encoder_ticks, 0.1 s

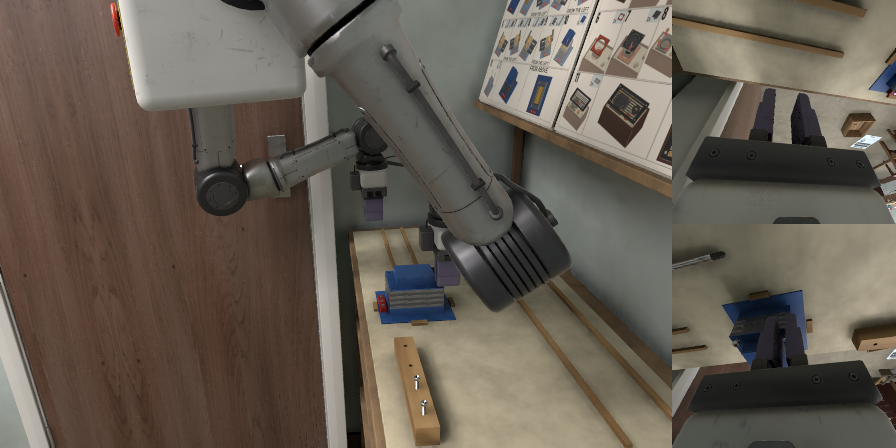R joints 32 14 -74 95 34 -91 90, 362 11 81, 0 0 -100, -32 -95 0, 8. L joints -7 14 -1 116 15 -108 -11, 343 293 117, 0 0 -100, -31 -95 0, 22. Torso joints 525. Base. Camera -71 -700 489, 29 89 -34, 94 -33 -5
2409,2203,1209,3126,2437,1011,3077,8,1966,2211,2036,3369,2214,822,1928,22,525,0,0,2048

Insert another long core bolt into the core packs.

2409,2204,1209,3126,2438,1010,3077,15,1966,2210,2036,3369,2214,822,1928,22,525,0,0,2048
